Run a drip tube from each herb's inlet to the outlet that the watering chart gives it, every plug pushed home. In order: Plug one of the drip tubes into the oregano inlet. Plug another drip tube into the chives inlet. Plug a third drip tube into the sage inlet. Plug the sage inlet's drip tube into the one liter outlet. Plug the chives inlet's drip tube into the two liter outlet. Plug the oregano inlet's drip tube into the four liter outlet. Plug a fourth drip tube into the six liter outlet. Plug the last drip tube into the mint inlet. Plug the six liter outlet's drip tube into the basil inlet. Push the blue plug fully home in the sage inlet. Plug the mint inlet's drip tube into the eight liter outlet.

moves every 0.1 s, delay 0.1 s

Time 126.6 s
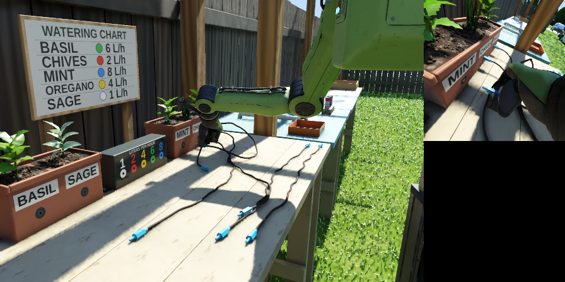C516 R496585526477597508540502591001t518537606i518559608m506546562r490544555e567533473

R500500501
hold
hold
hold
R494502503499501500500
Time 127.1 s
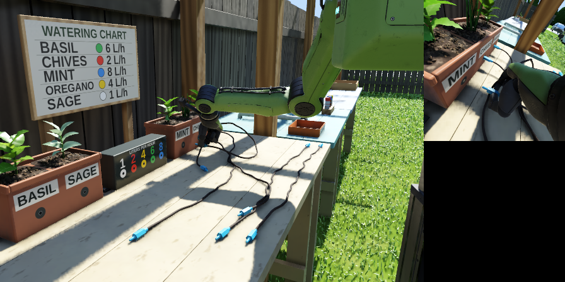C516 R496585526477597508540502591001t518537606i518559608m506546562r490544555e567533473

R487505505497501500500
R484505506496501500500
R486503505
R489501505498500500500
R492500504
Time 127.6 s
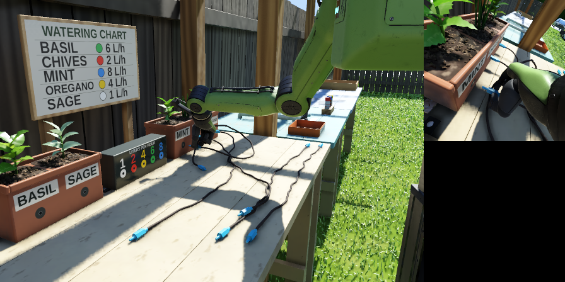C516 R490587528477597504542506591001t518537606i518559608m506546562r490544555e559533472

R496500502
R499500501
hold
hold
hold
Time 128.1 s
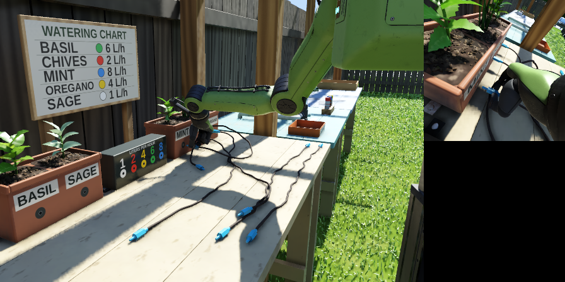C516 R488588529477597503541507591001t518537606i518559608m506546562r490544555e556532472

hold
R496500502500500501500
R492500503499499501500
R491500503
R494500503
R495499503
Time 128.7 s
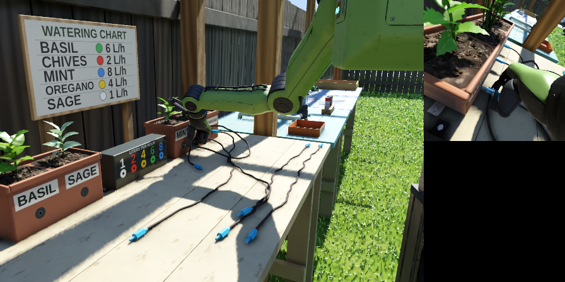C516 R486588530476597502540508591001t518537606i518559608m506546562r490544555e553531472

R496499502500500501500
R496499502
R496499502i503486492r500499500
R495499502499500500500t502515491i503484490
Rt503518489i504482488
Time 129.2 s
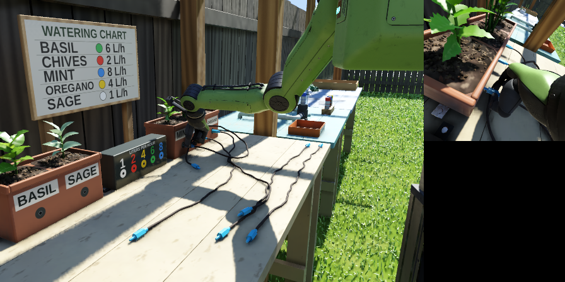C516 R484587531475597501540510591001t517537606i518559608m506546562r490544555e551530472

R496499502t503520487i504480486
R496499502t503522485i504478484
Rt504524483i505476482
hold
hold
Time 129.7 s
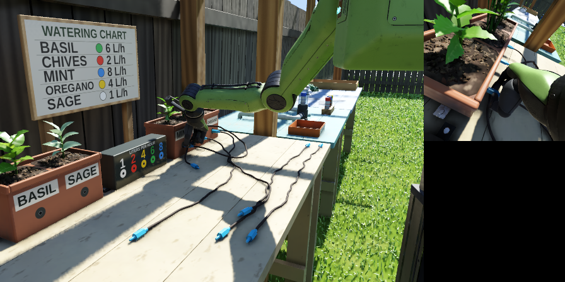C516 R483588532475597500540510591000t517537606i518559608m506546562r490543555e549530472

R498500501t504522485i505478484m500499501r500500501
R499500501500500500500t502511493i502487492m500499505r500499505
Rt501498499i500500498m500500508r500498508
Rt501493502i500504500m500499510r500500507
Rt500493503i499505500m500499508r500499505
R501501500t500494501i500505500m500499506r500499503
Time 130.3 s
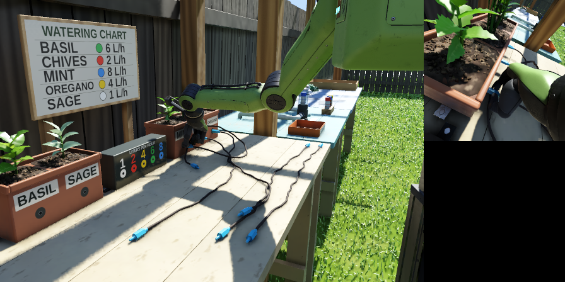C516 R483588532475597500540510591002t517535605i518560607m506544569r490541562e549530472

R505501498500501500500t500498499i500503500
R508502496500502499500t500506499i500496500m500500501
R510502495501502499500t500505499m500500499
R509502495501502500500t500504500i501495500
Ri500501500
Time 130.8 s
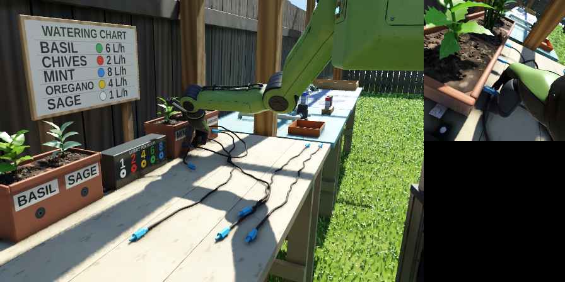C516 R485588531476597501542510590005t518532607i518562608m506543576r490540566e552531471

Rt500501500
R498500501t500502500
R497500501t500503500
hold
Rt500498500
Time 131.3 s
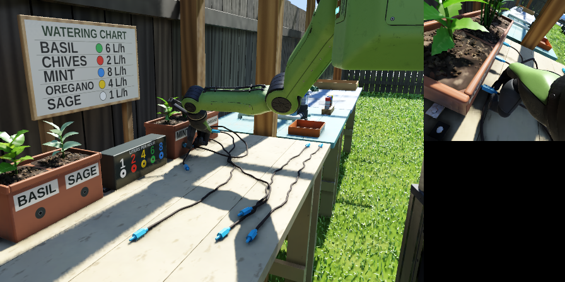C516 R486589530475597501543510590001t518536607i518562608m507543575r490540566e552531471

Rt500500499i500497499m500500499
Rt501503497i501495497m500500497r500500497
Rt501506496i501493497m500500497
R500499500500500500500t501504498i501496499m500500497r500500497
R499499500m500500497r500500497
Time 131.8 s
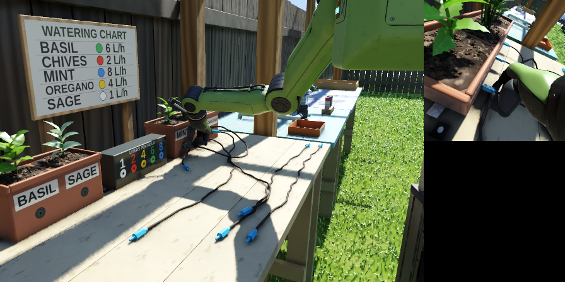C516 R486589530475597501543510590000t518538605i519558606m507543572r490540563e552531471

R497499500t500504499m500500497
R495499501499500500500i500496498m500500497r500500497
R494499502t501505498i501495498m500500497r500501497
R492498503499500501500i501495498m500500497
R491498503m500500497r500501498
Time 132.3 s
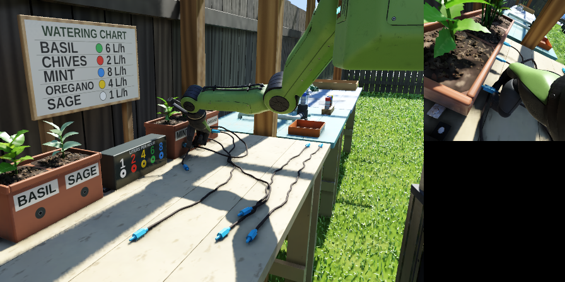C516 R486589531476597500544510589000t517538605i519558606m507543568r490541559e551531471

R489498503m500500497r500501498
R489498503t502505498m500501498
R489498502500499501500
hold
Rm500501499r500501499
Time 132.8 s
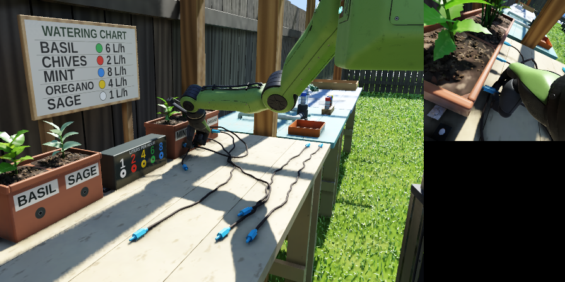C516 R485589531475597500544511589000t515538605i519558607m507544564r490542556e549530471

hold
R489497502
R488497501500498501500
R488497500
R488497500
R488497500
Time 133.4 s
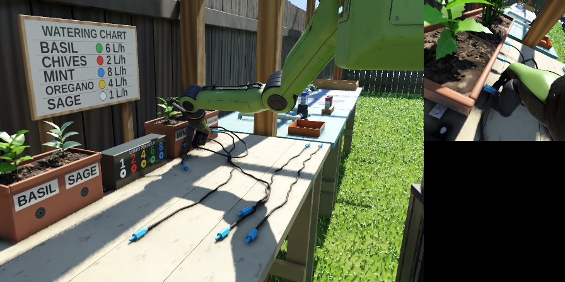C516 R485589531475597500544512589000t515539605i518559607m507545563r490543555e549530471

R487496499
hold
hold
R489497501
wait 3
R489496502
R489495502
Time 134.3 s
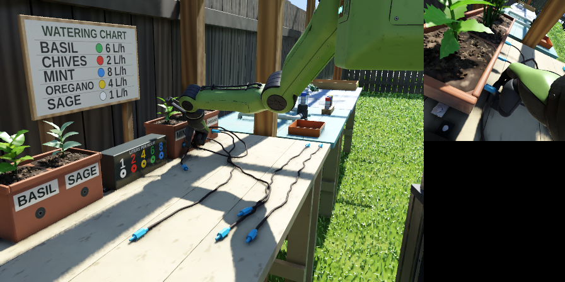C516 R484589530475597499544512589000t516540605i518560607m507545563r490543555e549530471

R489494502
hold
Ri501492497
hold
hold
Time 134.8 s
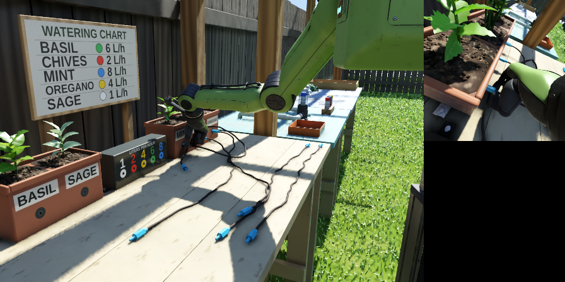C516 R484588530475597499544512589000t516540605i518560607m507545563r490543555e548530471

R496498500500500500500
R499499500t502501499i501495498m500499501r500499502
R499500500t501495501i500501499m500499505r500498506
Rt500489501i499506500m500499510r500499507
Rt500488502i499507501m499500509r500500507
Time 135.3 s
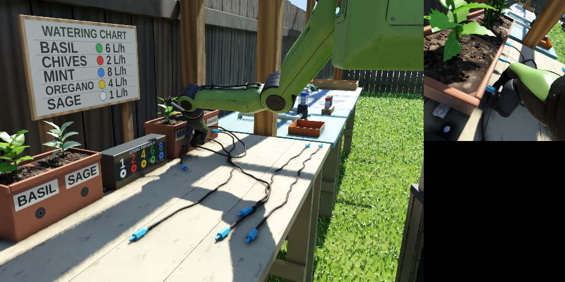C516 R484588530475597500544512589000t517537605i518561607m507544566r490541559e549530471

R500498500500500500500t500492501i499506501m499500508r500499505
R508493502501501498500
R516486504503503497500i500503500m500500503
R524479506504504495500
R531475507506505494500i500501500
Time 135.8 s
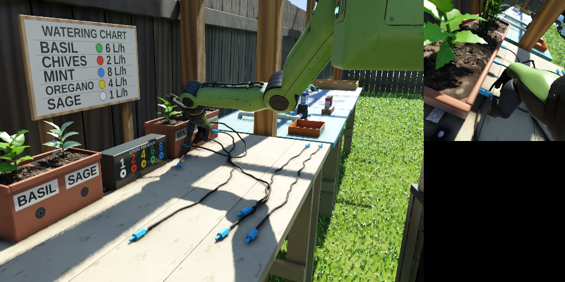C516 R488584532478598503547508588014t517527607i517568608m506544576r490540566e551530472

R537472509507506493500
R541472510508507492500t499495500i499505500m500500499
R543474512508507491500t498488502i497514501
R546477513509508491500t497484509i497518507m500500499
R547480514509508490500t498488508i498519508m500500499
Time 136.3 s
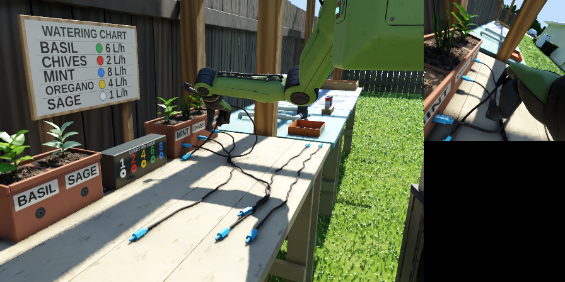C516 R509570538493598519557488582027t516518608i516578609m506544576r490540566e566527480

R548483515509508490500i499513507m500500498
R549485515510508489500t500498501
R549487515510508489500i500501502
R549489514510507488500t501500500i501497501
R550490514510507488500i501495500
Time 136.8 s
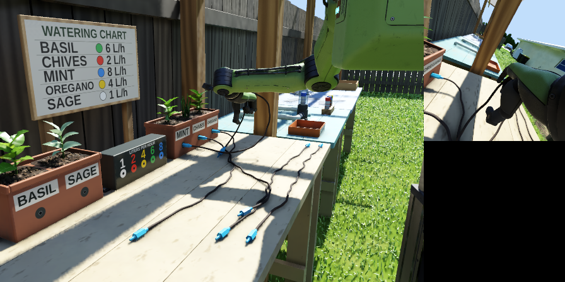C516 R535562546515592535563464569044t515509615i514594618m506544574r490540566e580518487

R550491514510508488500i501494499
R550492514509508488500i501495499
R551494513509507488500i501495499m501500500
R551495512509507488500i501496499
R552495512509508489500
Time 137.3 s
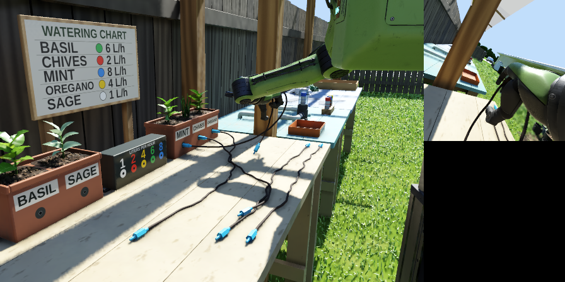C516 R562558553539579547560440552040t515509615i515586617m507544574r490540566e591509491

R552495511509508489500
R552496510509507490500i500499500
R552497510509507491500m499500500
R550498510508506493500r500500501
R546500510506505494500
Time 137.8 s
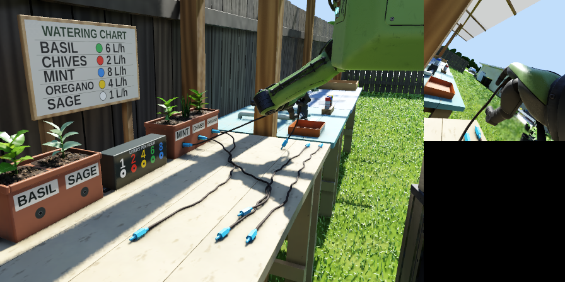C516 R590555559558562552554422533039t515509615i516584617m506544574r490540566e598504492

R542502510504502496500
R541506510503500498500m500500501
R534510508r500499500
Ri499501499
R492503502r500500499
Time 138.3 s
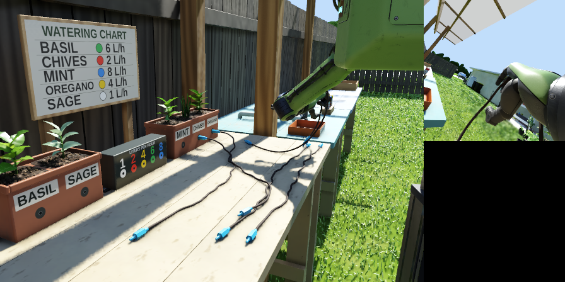C516 R610555563565554553550417524039t515509615i515583617m506544575r490540567e602503490

R487500502
hold
hold
Ri500500501m500500499
R500501499
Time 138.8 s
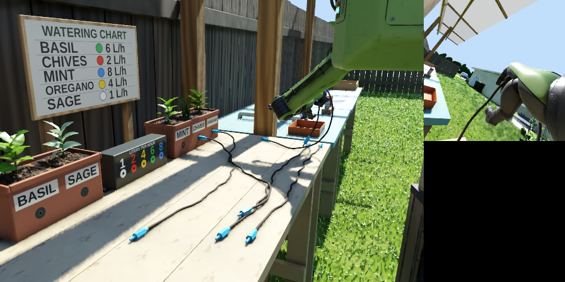C516 R606555563564555553550417526040t515509615i515584616m506544575r490540566e602503491

R499501499
R500500500
hold
hold
hold
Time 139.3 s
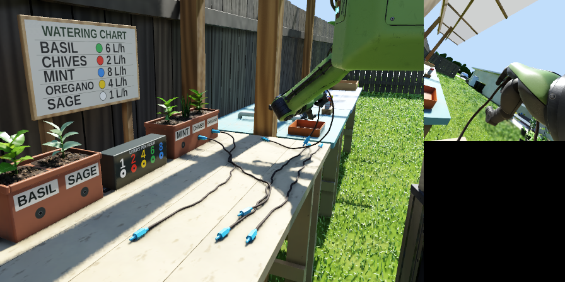C516 R606556563564555553550417526040t515509615i515585617m506544574r490540566e602503491

Ri500499500
R495500497499499499500t500505493
R486501490495497499500i500499500
R476503484492495498500t501505493i500501500
R469505479488493496500t500500501i500499499
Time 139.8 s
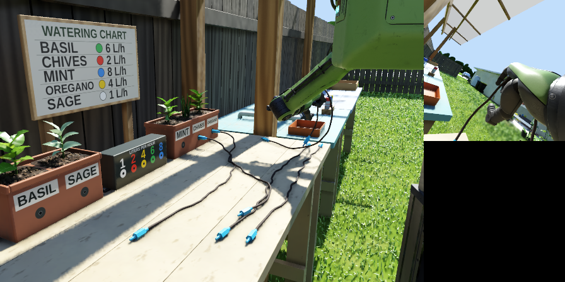C516 R602556561563557553549418531035t515514609i515584617m506544574r490540566e602503491

R467507478486491495500t500502501i500494497m500500499r500500499
R469507478485490495500t500501499i500499500m500500501r500500501
R472507479484490495500t500504497i500497501m500500499r500500499
R473507479484489495500t501506498i501495501m500500497r500500497
R474507479485489496500t501507498i501491498
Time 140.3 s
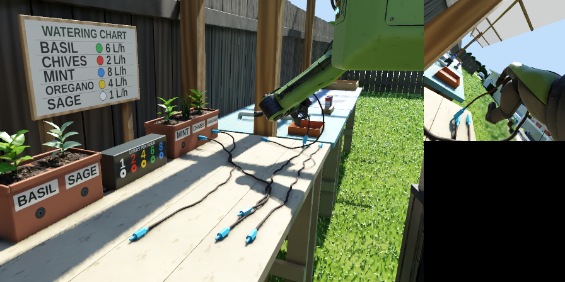C516 R586560549560565547534426559030t516518607i515581616m506544574r490540565e603501491

R475508479485489496500t501500499i500503500m500500501r500500502
R476508479485488495500t500501499i499501499m500500501r500500501
R477508478485488495500t500498500i499505500m500500502r500500502
R477507478486488496500t500502500i500498499m500500499r500500499
R477507477486488496500t500504499i501494498m500500497r500500497
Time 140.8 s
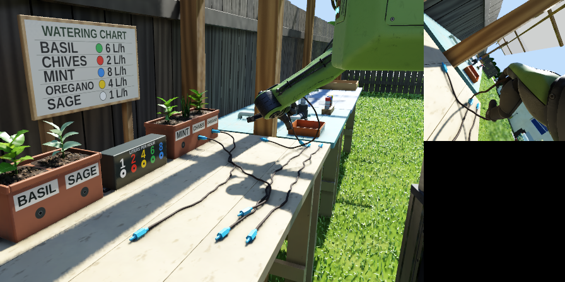C516 R573564538556572541513443581026t516521606i515580615m506544573r490540565e603501491

R477507476486487496500t500496501i501499493m500500501r500500501
R478507476487487496500i500501493
R479507475487486496500t500499500i499504501
R479507474487486497500t500499500i500501500m500500501
R479506474488486497500t499498500i500499498m500500501
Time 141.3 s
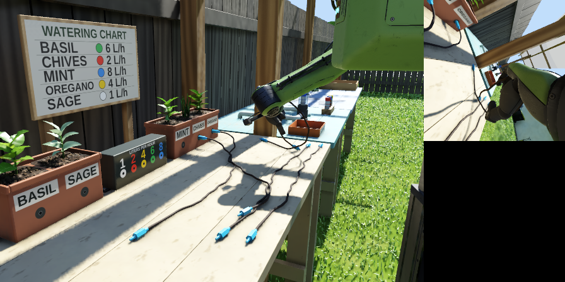C516 R561567525552577536488465593027t516520606i516579611m506544574r490540566e604502490

R479506474488486497500i500498495
R479506473488485497500t500498500
R480506472488485498500
R481505471489485498500i500499500
R481506470489484498500
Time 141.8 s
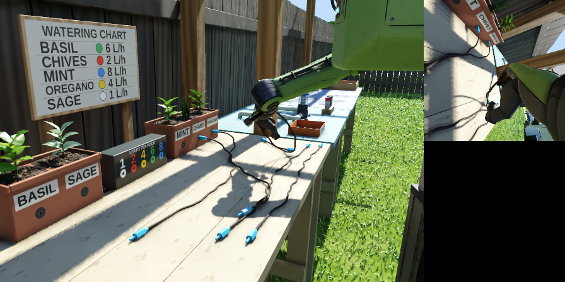C516 R550570511547582532461486591028t516517607i516577606m506544575r490540566e605506488

R481506470489484499500
R481505469490484500500
R481504468490483500500i500501501
R481505466490483500500
R482505465490483501500
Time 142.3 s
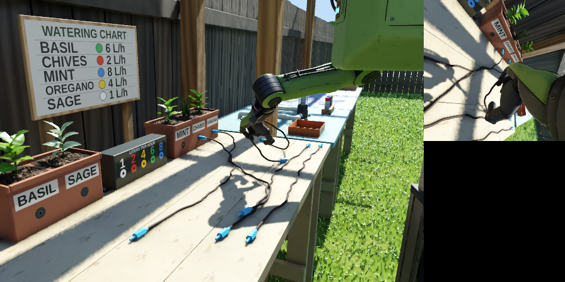C516 R540573495539587530435503576028t516517607i516576607m506544575r490540566e607512483

R482505464491484502500i499501500
R481505462491484503500
R480505459491484504500
R480504458491485504500
R482504461492488504500
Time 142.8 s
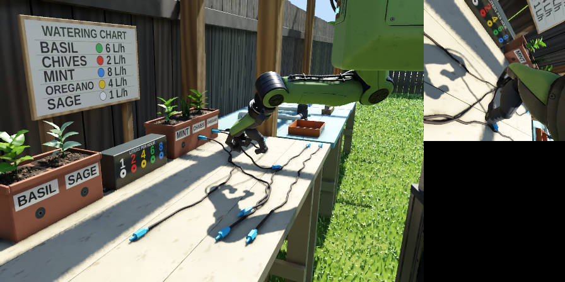C516 R529575475527593525415510552029t516517607i516577607m506544575r490540566e609525472

R485504466493491504500
R488503472494493504500i500500501
R491503480496496503500
R496502490498498501500
Rm500500499
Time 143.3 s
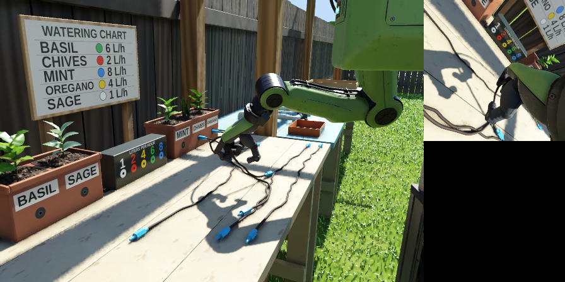C516 R522577461518596519409510539029t516517607i516577608m506544575r490540566e608536456

R500500499
Ri500500499
hold
hold
R504501512503501499500m501500501
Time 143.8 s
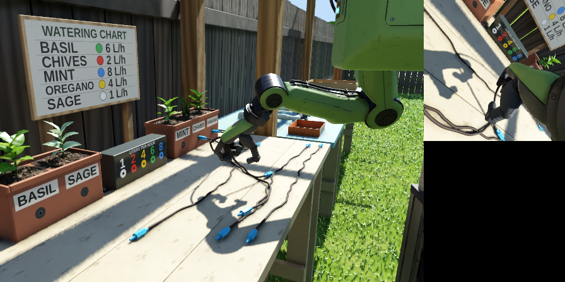C516 R522577460518597519408510539029t516517607i516577607m506544574r490540566e608537455

R508502525506502497500
R512503537508502496500
R514503544510503495500
R515503549511503494500m499500500
R514503550511503493500
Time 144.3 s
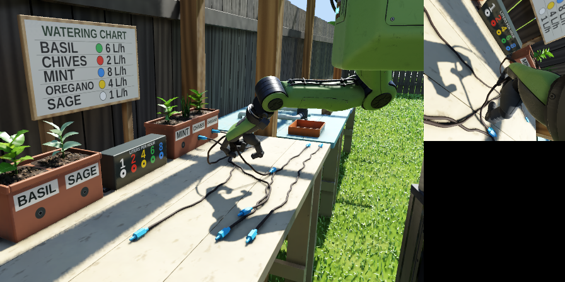C516 R528578477526592530411511544029t516517607i516577607m507544575r490540566e609527468

R514503551511504494500
R514503552511504494500
R514502552510504495500
R514501551510504495500
R513500551509504496500
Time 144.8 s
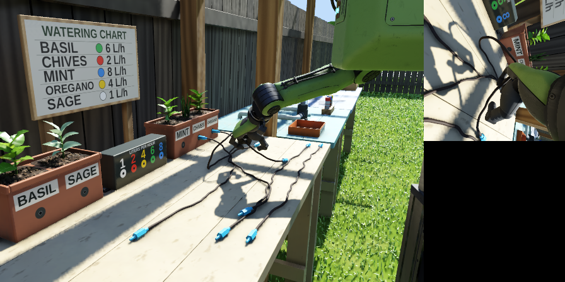C516 R536580505538581544415511552029t516517607i516577607m506544574r490540566e607511484

R513500552509504497500
R513500552508503497500
R512500552507503498500
R512499552506503500500i500499501
R511498553505503501500t500504500i500496501
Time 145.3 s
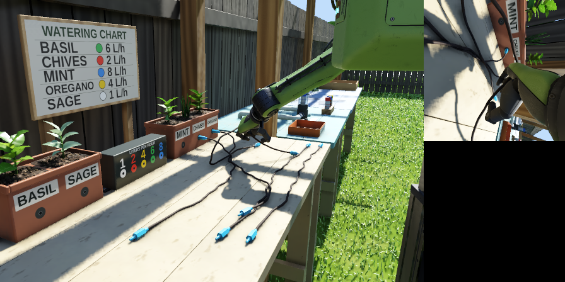C516 R543580532545572552419507559029t516517607i516577607m506544574r490540566e603501491

R510498553504502502500t500505500i500495500
R508498551503501503500i501495500
R506498545502500503500t501503500i501496500
R505498538501499504500i500500499
R503499529500499504500t501502500i500501500
